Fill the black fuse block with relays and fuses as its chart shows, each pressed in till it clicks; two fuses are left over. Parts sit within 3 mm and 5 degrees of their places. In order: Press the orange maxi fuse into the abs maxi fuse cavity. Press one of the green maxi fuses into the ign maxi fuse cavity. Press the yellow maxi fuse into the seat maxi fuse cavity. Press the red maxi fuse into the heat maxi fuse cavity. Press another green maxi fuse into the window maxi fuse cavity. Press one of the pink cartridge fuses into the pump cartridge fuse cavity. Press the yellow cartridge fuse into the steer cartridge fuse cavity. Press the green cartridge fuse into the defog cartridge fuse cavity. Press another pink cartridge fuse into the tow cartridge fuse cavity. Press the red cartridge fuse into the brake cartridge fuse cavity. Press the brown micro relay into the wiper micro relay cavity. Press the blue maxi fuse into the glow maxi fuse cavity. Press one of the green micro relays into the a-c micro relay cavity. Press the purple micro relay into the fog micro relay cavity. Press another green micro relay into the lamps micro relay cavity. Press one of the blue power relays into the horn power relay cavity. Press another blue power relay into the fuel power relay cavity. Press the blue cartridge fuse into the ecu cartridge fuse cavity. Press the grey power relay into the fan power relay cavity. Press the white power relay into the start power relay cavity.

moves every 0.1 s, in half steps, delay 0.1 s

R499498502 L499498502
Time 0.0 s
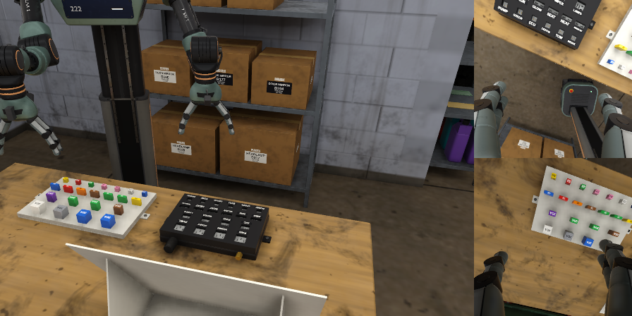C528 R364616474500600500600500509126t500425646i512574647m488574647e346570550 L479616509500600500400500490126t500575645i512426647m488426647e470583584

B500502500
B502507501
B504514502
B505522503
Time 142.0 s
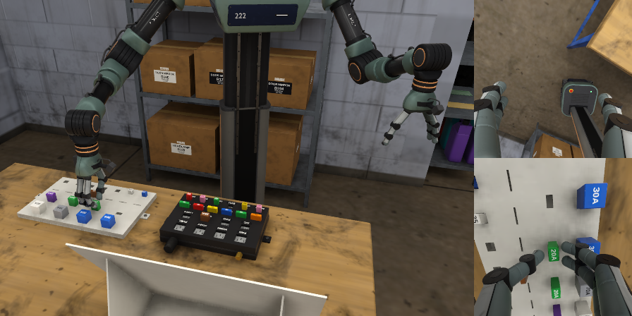C528 R399658477498600494473494404023t500479645i512519646m488519646e410576556 L626615498500600500402500481126t500575645i512426647m488426647e611583571

Rt500504500i500496500
Rt500504500i500496500m500495500
Rt500504500i500496500m500495500
Rt500502500i500496500m500495500
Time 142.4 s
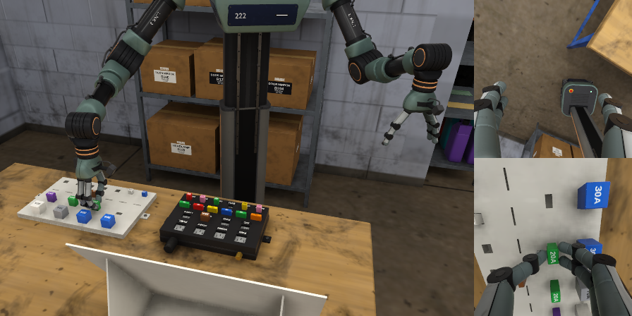C528 R399659477498600494473494404014t500484645i512515646m488515647e411576556 L626615498500600500402500481126t500575645i512426647m488426647e611583571

Ri500499499m500499499
Rt500506497i500496498m500496498
R501492504t500511495i500493497m500493497
R501484502t500512495i500492497m500492497
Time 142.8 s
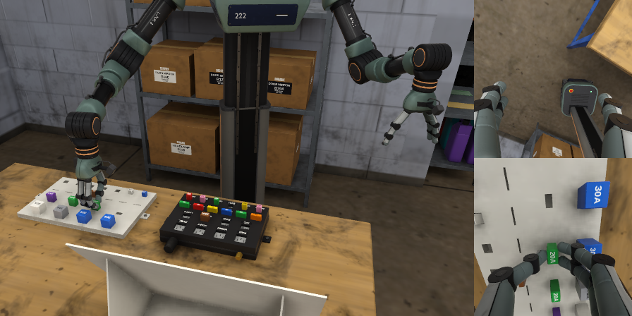C528 R399659477498600494473494404012t500485645i512514646m488514646e411576556 L626615498500600500402500481126t500575645i512426647m488426647e611583571

R501474502m500491497
R501468504t500510496i500491497
R501476502
hold
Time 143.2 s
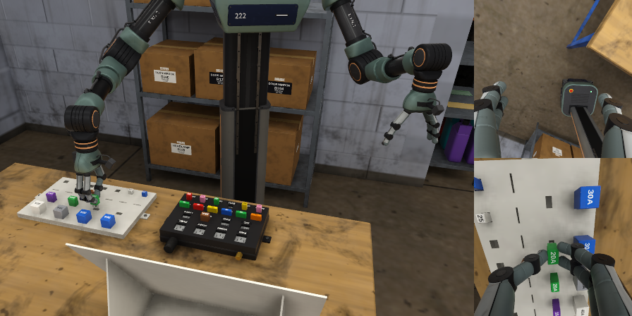C528 R399654477498600494474493404011t500485645i512514646m488513646e408575557 L626615498500600500402500481126t500575645i512426647m488426647e611583571

hold
hold
R507478502
R518458499
R543448491
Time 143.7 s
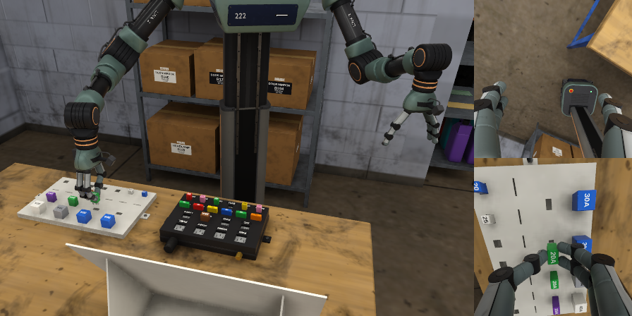C528 R400651477498600494473494404011t500485645i512514646m488513646e407574558 L626615497500600500402500481126t500575645i512426647m488426647e611583571

R571452485
R590464479500498500500
R598482479
R604492477
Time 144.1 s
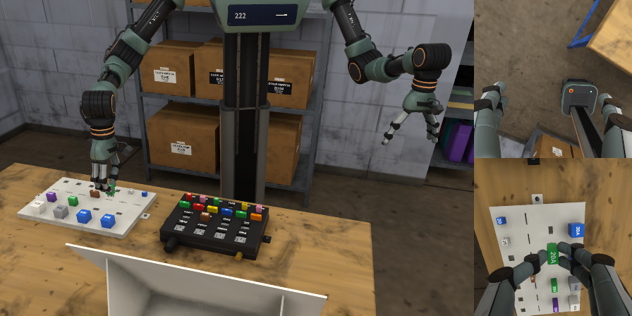C528 R416643473498600494474493404011t500485645i512514646m488513646e410576556 L626615498500600500402500481126t500575645i512426647m488426647e611583571

R602496478
R602498478
R602498478
R604498477498498501500
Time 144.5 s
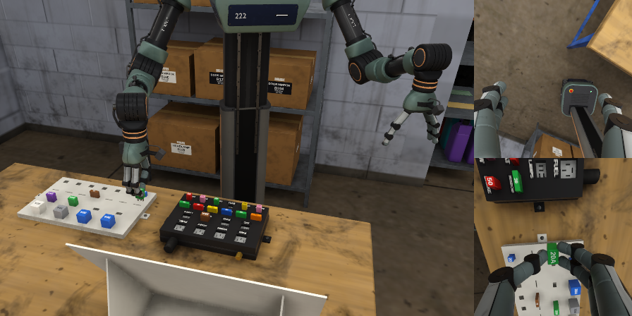C528 R438642467498600494474493404011t500485645i512514646m488513646e427585551 L626615498500600500402500481126t500575645i512426647m488426647e611583571

R602498478
R602498478
R600498478
R604498477
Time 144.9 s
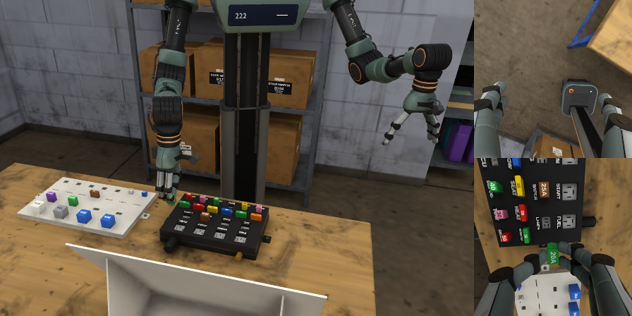C528 R461642462498600493475493403011t500485645i512514646m488513646e447589546 L626615498500600500402500481126t500575645i512426647m488426647e611583571

R600498478
R600498478
R602498478
R602500478498498501500
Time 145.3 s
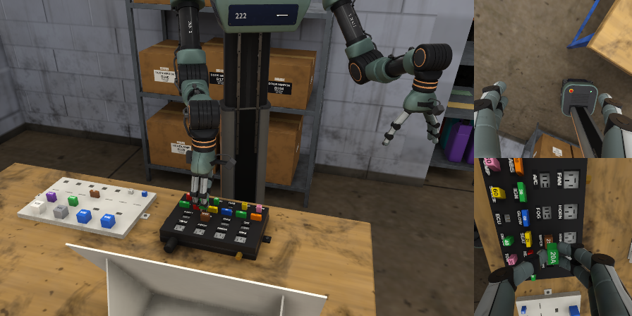C528 R483642457498600493475493403011t500485645i512514646m488513646e466587540 L626615498500600500402500481126t500575645i512426647m488426647e611583571

R596502477
R586512480
R573522484
R541528492
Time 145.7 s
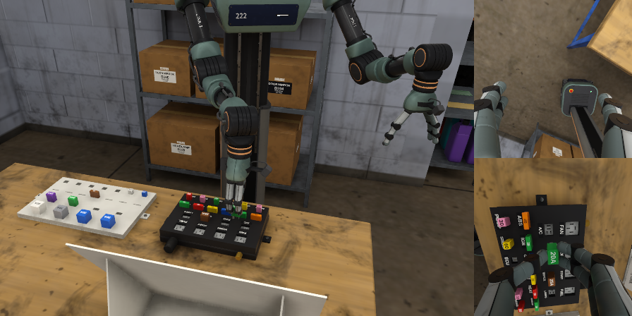C528 R504645452497600493476492403011t500485645i512514646m488513646e481580533 L627616498500600500402500481126t500575645i512426647m488426647e611583571

R518528499
R502516501
R499502502
R497498503499500498500
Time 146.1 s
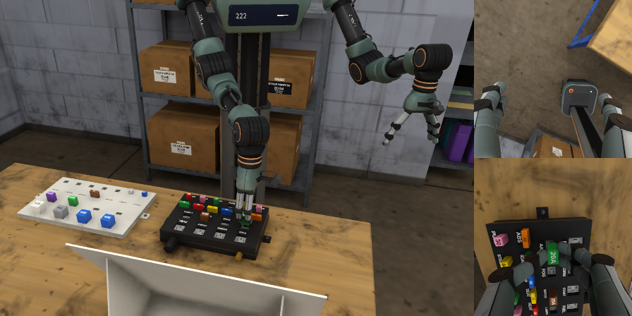C528 R508650450497600493476492403011t500485645i512514646m488513646e484577530 L626615498500600500402500481126t500575645i512426647m488426647e611583571

hold
hold
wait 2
R496496501
R494496502
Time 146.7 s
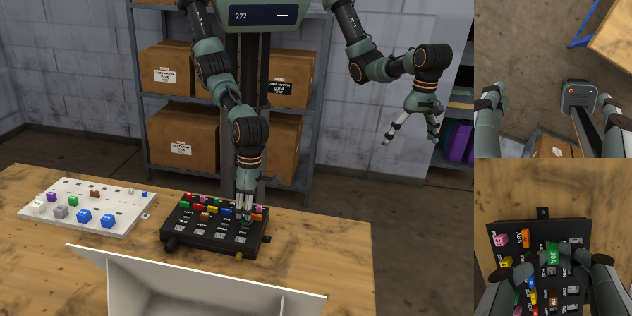C528 R508650451498600493476492403011t500485645i512514646m488513646e484577530 L626616498500600500402500481126t500575645i512426647m488426647e611583571

R496498501
hold
hold
hold
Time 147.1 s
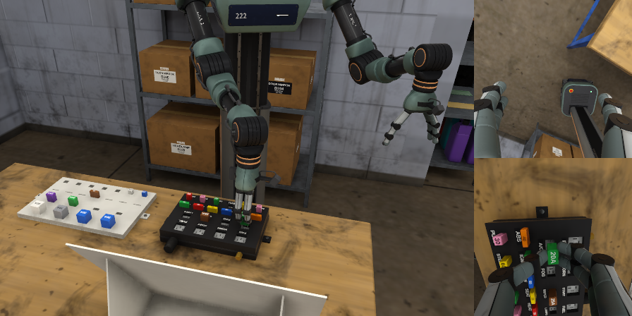C528 R508650450498600493476492403011t500485645i512514646m488513646e484577530 L626615498500600500402500481126t500575645i512426647m488426647e611583571

R497504505
R497510505
R497510505
R499504502
R499508502
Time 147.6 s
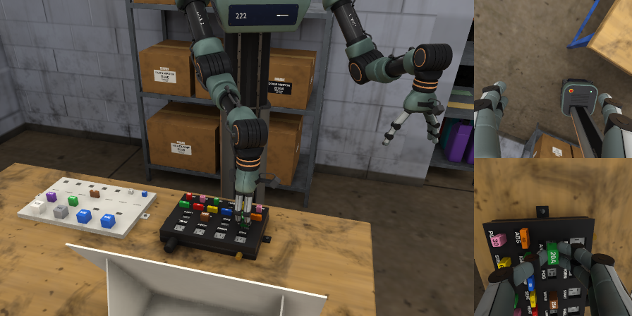C528 R507652451498600493476492403011t500485645i512514646m488513646e484577529 L626615498500600500402500481126t500575645i512426647m488426647e611583571

R499510502
hold
R497504503
hold
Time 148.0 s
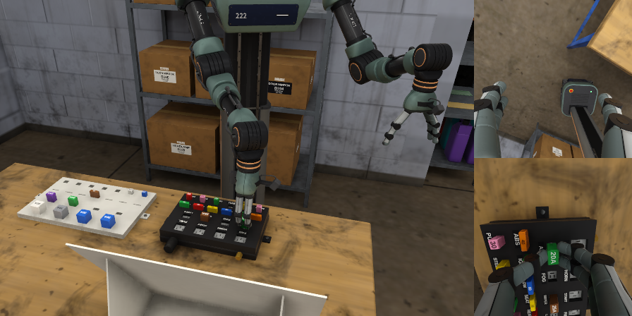C528 R508653451498600492476492403011t500485645i512514646m488513646e484576529 L626615498500600500402500481126t500575645i512426647m488426647e611583571

hold
R497512503t500512495i500489496m500489495
R495522506t500519491i500484493m500483492
R493526506t500520491i500483493m500483492
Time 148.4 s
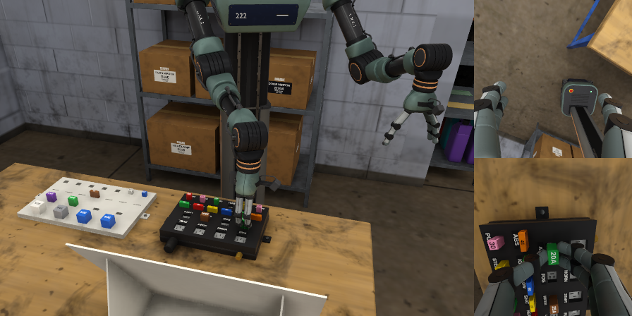C528 R508654451498600492476492403011t500486644i512514646m488513646e484576528 L626615498500600500402500481126t500575645i512426647m488426647e611583571

R492526509
R492524507
hold
R493518506t500521490m500484493
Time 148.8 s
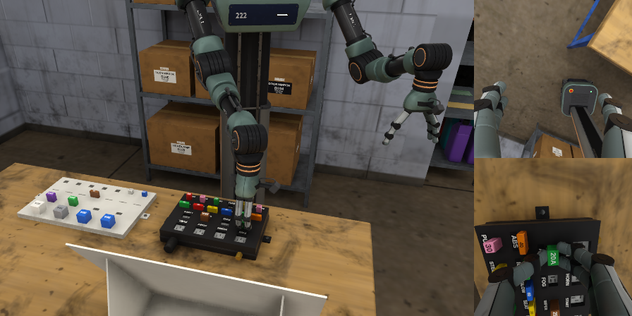C528 R508655451498600492476492403010t500486644i512513646m488512645e484575528 L627615498500600500402500481126t500575645i512426647m488426647e611583571

hold
hold
R495508504t500516493i500488495m500488495
R496498501t500505498i500496499m500496499
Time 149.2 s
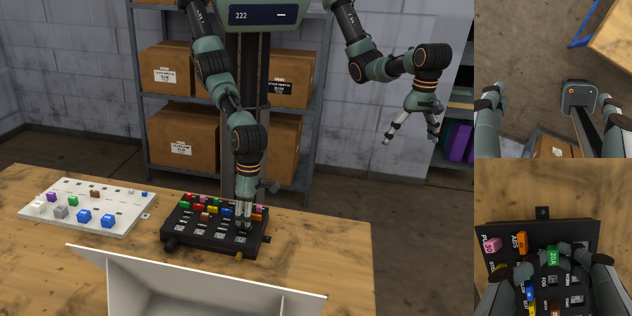C528 R508655451498600492476492403010t500486644i512513646m488513645e484575528 L627615498500600500402500481126t500575645i512426647m488426647e611583571

R496496501t500499500i500501500m500501500
R494492502t500498500i500502500m500502500
R487478506t500498500i500503500m500503500
R474464510t500498500i500504500m500504500
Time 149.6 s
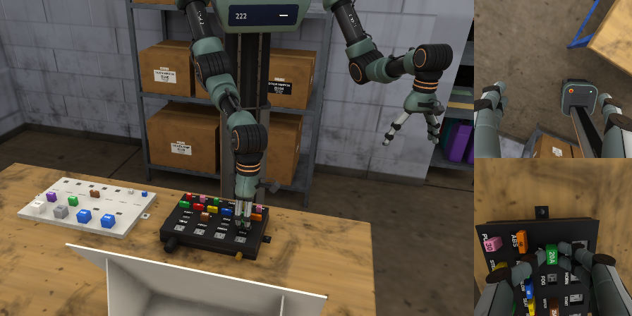C528 R507654451498600493476493403015t500482645i512515646m488514646e484576528 L626616497500600500402500481126t500575645i512426647m488426647e611583571

R444462517t500495500i500506500m500507500
R417470523i500506501m500506501
R403484525
R397494527
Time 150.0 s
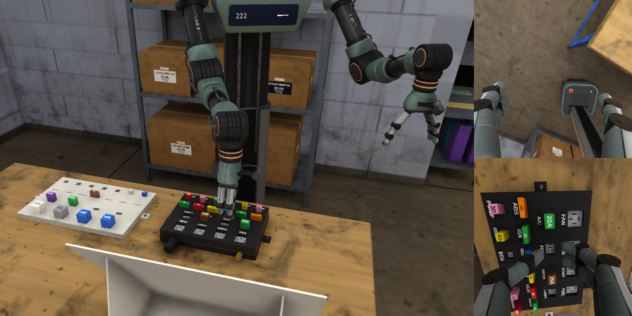C528 R494647454498600492476492403026t500478645i512521646m488521646e477583535 L627615498500600500402500481126t500575645i512426647m488426647e611583571

R394498528m500501500
R397498527502502499500t500499501m500501500
R397500527
R397500527
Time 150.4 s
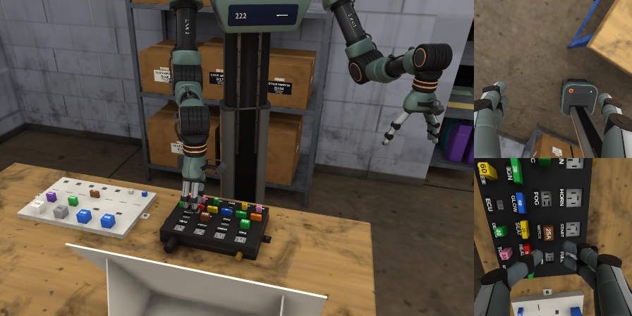C528 R472647460498600493475493403028t500477645i512522647m488522646e462589542 L626615498500600500402500481126t500575645i512426647m488426647e611583571

R395498527
R395498527
R398500529
R400498528
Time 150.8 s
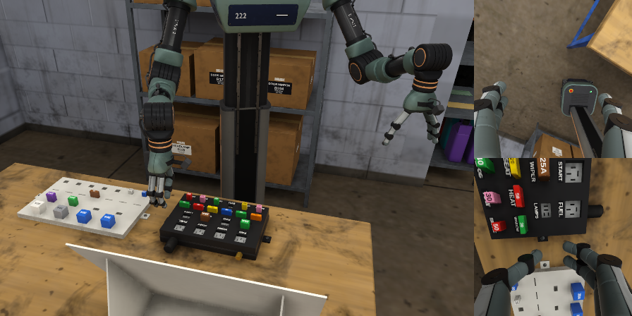C528 R449647465498600493475493403029t500476646i512522647m488522647e443589548 L626615498500600500402500481126t500575645i512426647m488426647e611583571

R395498527
R397498527500502500500
R400500528
R399498526
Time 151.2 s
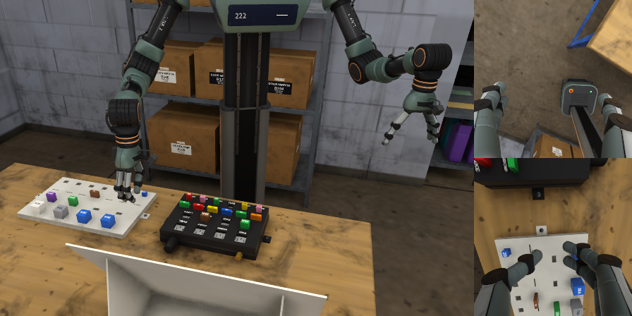C528 R427647471498600493474493404029t500476646i512522647m488522647e423584554 L626615498500600500402500481126t500575645i512426647m488426647e611583571

R397498527
R398498529
R400498528
R400498528
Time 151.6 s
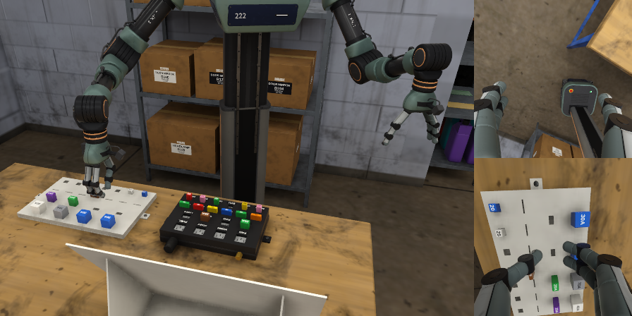C528 R404647476498600493474493404029t500476646i512522647m488522647e408574558 L626615498500600500402500481126t500575645i512426647m488426647e611583571

R400498528
R401496526
R399498526
R400502528501502502500
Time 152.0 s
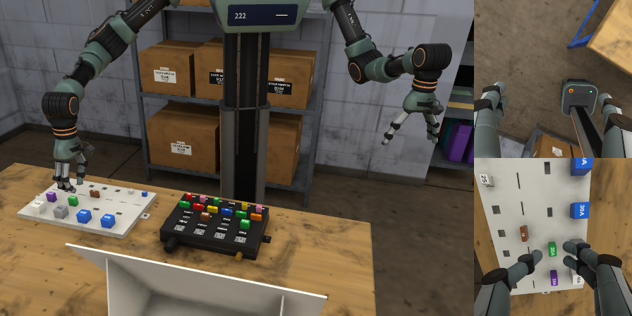C528 R382647482498600493474493404029t500476646i512522647m488522647e398565560 L626615498500600500402500481126t500575645i512426647m488426647e611583571

R411514525
R429524519500500500500
R454530514
R478526509
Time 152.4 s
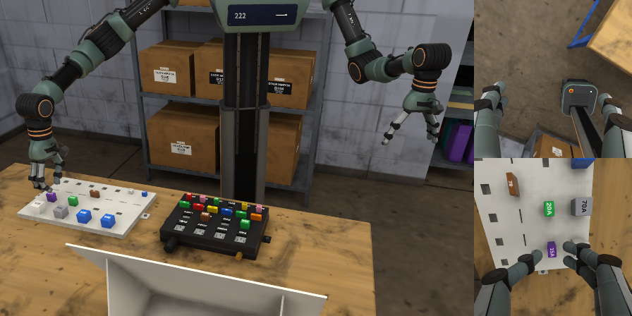C528 R364651486499600494474494404029t500476646i512522647m488522647e397562557 L626615498500600500402500481126t500575645i512426647m488426647e611583571

R495514506
hold
hold
R501496502
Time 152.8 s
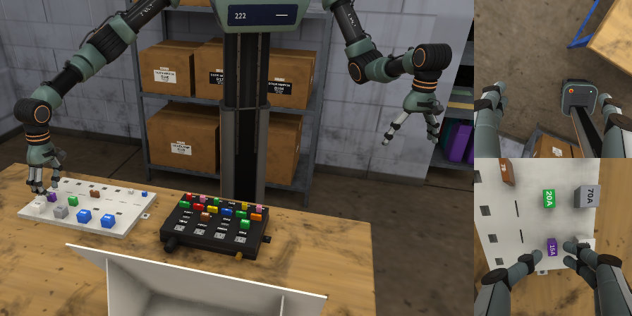C528 R362654487498600494474494404029t500476646i512522647m488522647e400564554 L626615497500600500402500481126t500575645i512426647m488426647e611583571

hold
R501500502t500505500i500496500m500496500
R501512502t500506500i500495500m500495500
R502524501t500506500i500495500m500495500
